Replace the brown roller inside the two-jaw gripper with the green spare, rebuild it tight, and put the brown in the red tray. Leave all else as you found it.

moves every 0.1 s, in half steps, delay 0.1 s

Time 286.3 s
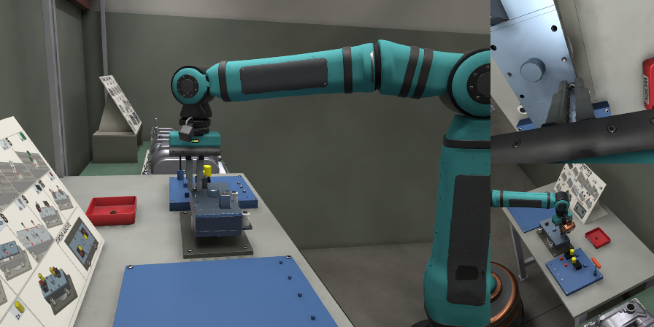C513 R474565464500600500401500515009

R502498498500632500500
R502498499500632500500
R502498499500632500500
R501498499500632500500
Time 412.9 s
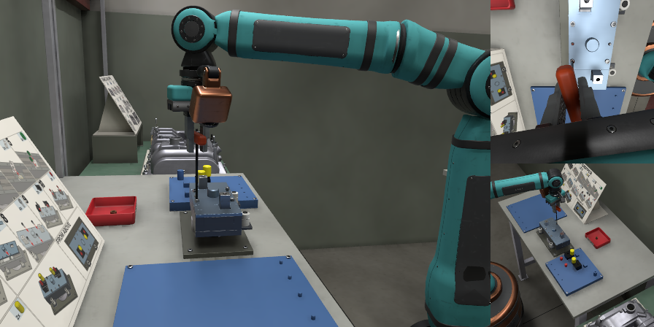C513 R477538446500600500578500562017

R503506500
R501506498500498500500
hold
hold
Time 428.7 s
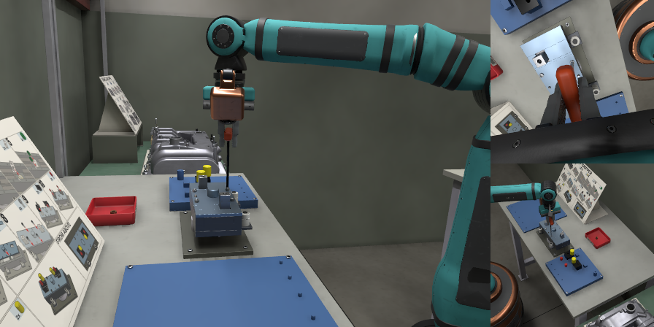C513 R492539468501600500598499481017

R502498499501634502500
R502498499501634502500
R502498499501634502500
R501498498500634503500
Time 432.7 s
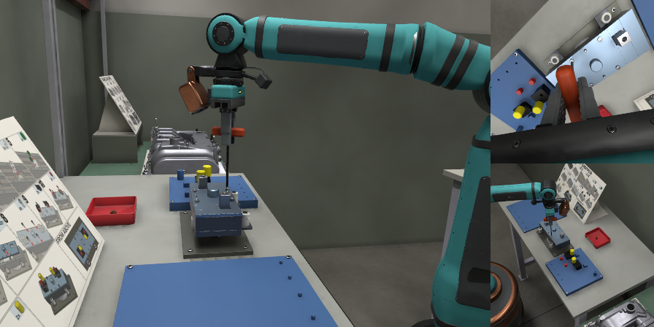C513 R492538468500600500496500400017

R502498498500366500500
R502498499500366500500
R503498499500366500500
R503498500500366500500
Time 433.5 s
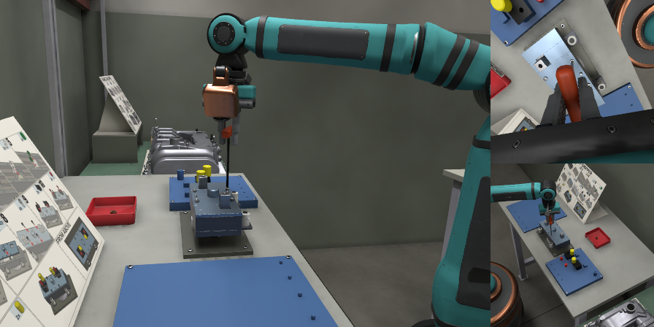C513 R492538468500600500600500504017

R502500498500412500500
R503502499501456498500
R503506499
R503506499
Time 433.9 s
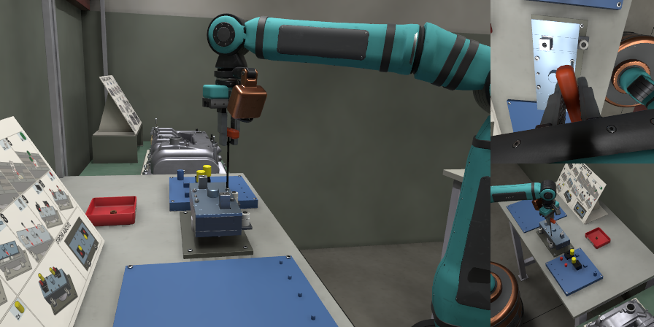C513 R492539468500600500586500552017

hold
hold
hold
R501498498500544500500
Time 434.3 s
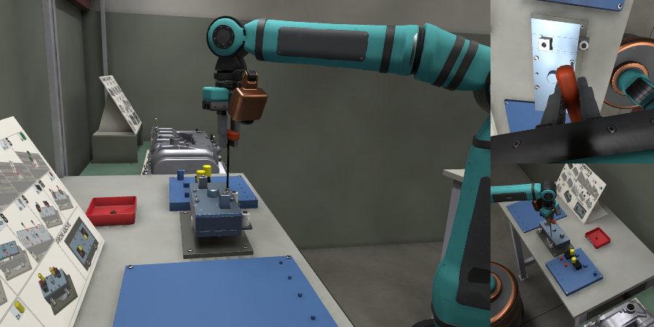C513 R492539468500600500586500552017

R501498498500590500500
R501498498500626500500
R503498499499632502500
R502498498500634502500
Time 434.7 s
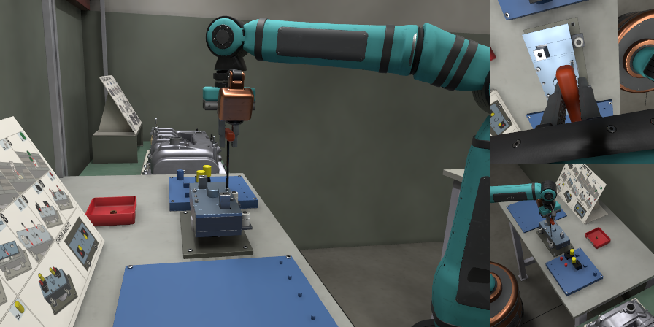C513 R492540468501600500600499501017

R502498500500634502500
R502498499500634500500
R502498499500634500500
R502498499501634502500
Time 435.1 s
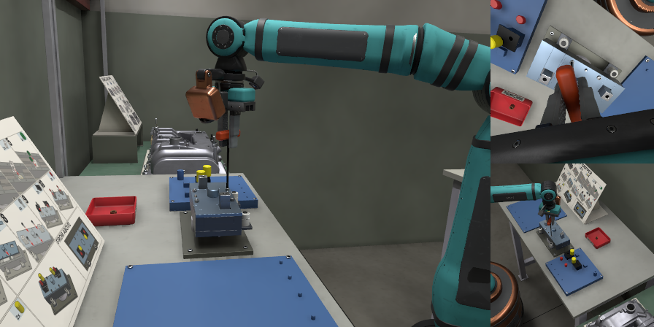C513 R492540468501600500569499428017

R501498498502636501500
R503498499502634501500
R502498500500634500500
R502498500500634502500
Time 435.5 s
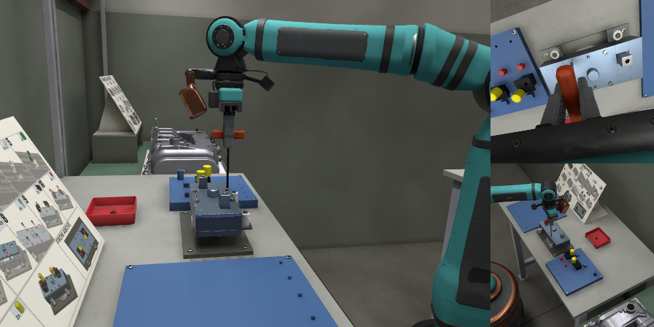C513 R492540468500600500493500400017

R502498500500636500500
R502498499502634499500
R502498499502634499500
R501498499500634500500
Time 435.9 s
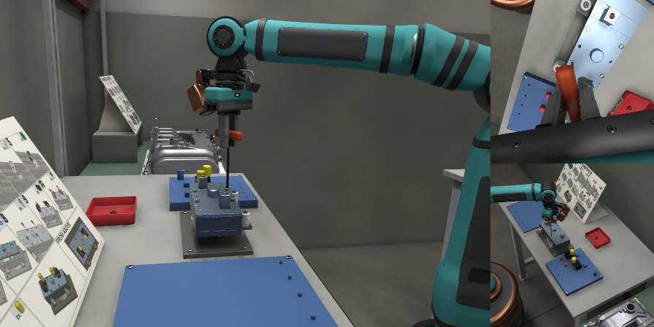C513 R492540468500600500422500437017

R503498499500634500500
R503498499500634500500
R502498498500634500500
R502498498500636500500
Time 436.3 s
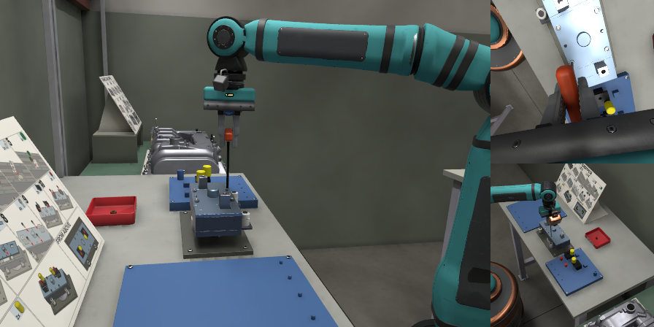C513 R492540468500600500401500515017

R502498499500634500500
R502498499500634500500
R502498499500634500500
R501498498500634500500
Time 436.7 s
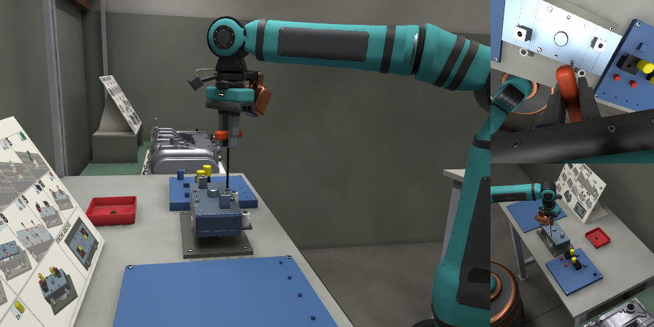C513 R492540468500600500453500588017

R503498499500628500500
R502492499498588501500
R502488500498538502500
R502486500498466500500
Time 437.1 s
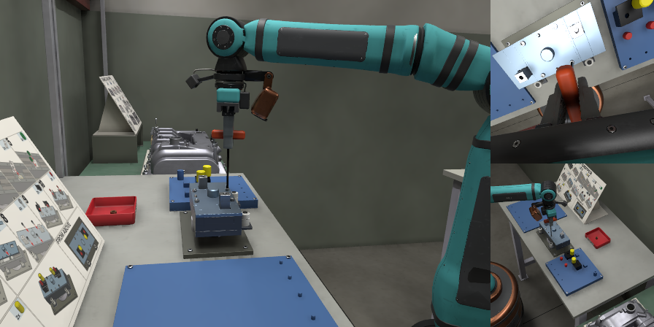C513 R492540468500600500509500600017

R502490500500412500500
R502496500500378500500
R502498498502368500500
R503498499502366501500
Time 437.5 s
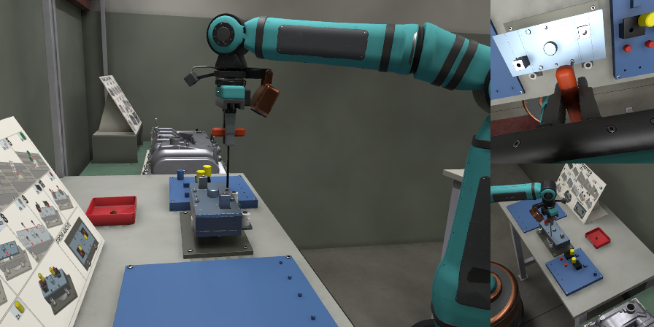C513 R492538468500600500450501587017

R501498498502366501500
R501496499500366500500
R502496499500366500500
R502498499500366500500
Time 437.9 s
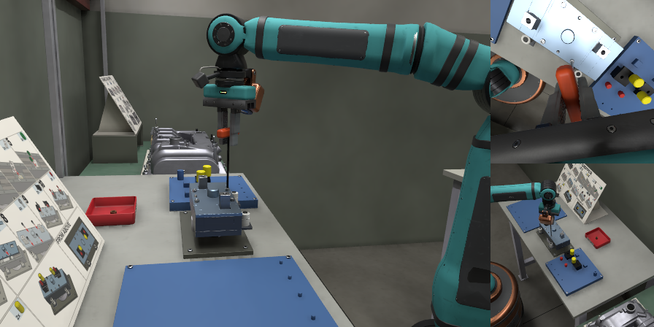C513 R492538468500600500405500532017

R502498500500366502500
R502498500500366502500
R502496498500366500500
R503498499500366500500
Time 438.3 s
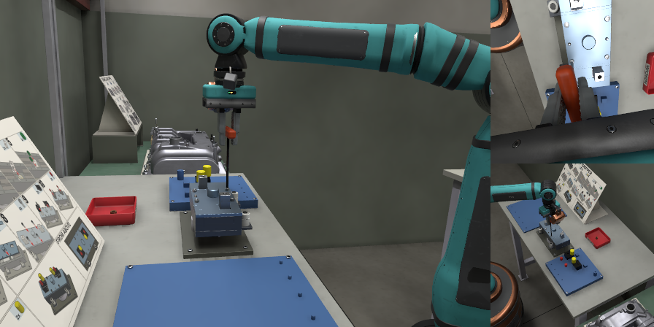C513 R492538468500600500418500443017

R501498498500366500500
R501498499500366500500
R502496499500366500500
R504498499500366500500
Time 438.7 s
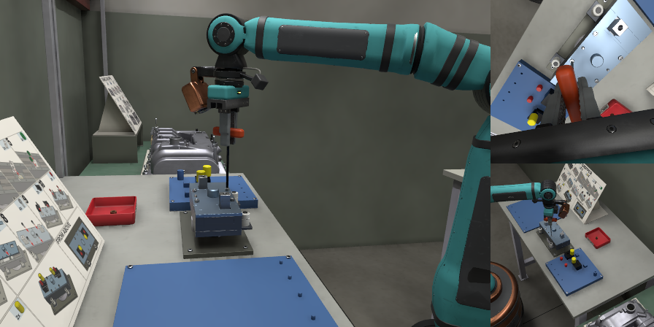C513 R492538468500600500476500403017

R504498499498366500500
R504498498498366500500
R502498499500366500500
R503498499500366500500
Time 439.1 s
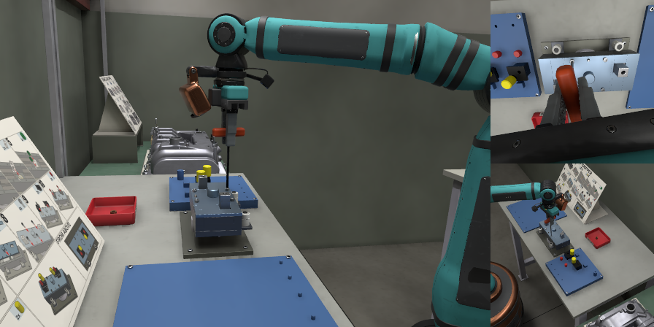C513 R492538468500600500555500416017

R503498500500366500500
R503496500500366500500
R502496499500366500500
R502496499500366500500
